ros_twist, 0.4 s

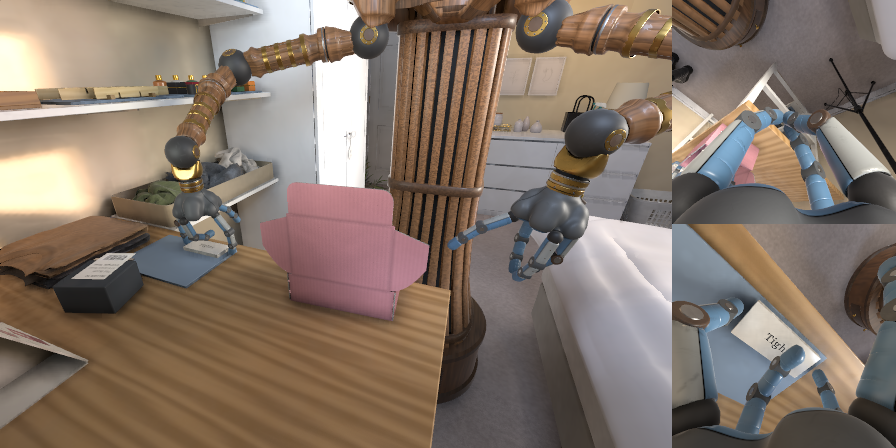R 579 -576 786, -7 0 -100, 0 100 0, 150, tips 0 -85 179, 140 0 161, 0 85 179, 20 0 143. L 541 239 870, 3 -20 -98, -15 97 -20, 131, tips 0 10 179, 13 0 181, 0 -140 160, -13 0 181. Base. Camera 1193 98 1235, -84 -35 -42, -38 92 -1

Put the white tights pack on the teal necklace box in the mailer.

right_twist: {linear: {x: 0.000, y: 0.000, z: 0.000}, angular: {x: 0.00, y: 0.00, z: 0.00}}
right_gripper: {position: 0.112}
right_thumb: {thumb_x: 0.000, thumb_y: 0.039, thumb_z: -0.001}
right_index: {index_x: 0.000, index_y: 0.000, index_z: 0.000}
right_middle: {middle_x: 0.000, middle_y: -0.054, middle_z: 0.001}
right_ring: {ring_x: 0.000, ring_y: 0.000, ring_z: 0.000}
left_twist: {linear: {x: 0.000, y: 0.000, z: 0.000}, angular: {x: 0.00, y: 0.00, z: 0.00}}
left_gripper: {position: 0.130}
left_thumb: {thumb_x: 0.000, thumb_y: 0.000, thumb_z: 0.000}
left_index: {index_x: 0.000, index_y: 0.000, index_z: 0.000}
left_middle: {middle_x: 0.000, middle_y: 0.000, middle_z: 0.000}
left_ring: {ring_x: 0.000, ring_y: 0.000, ring_z: 0.000}
cmd_vel: {linear: {x: 0.000, y: 0.000}, angular: {z: 0.000}}
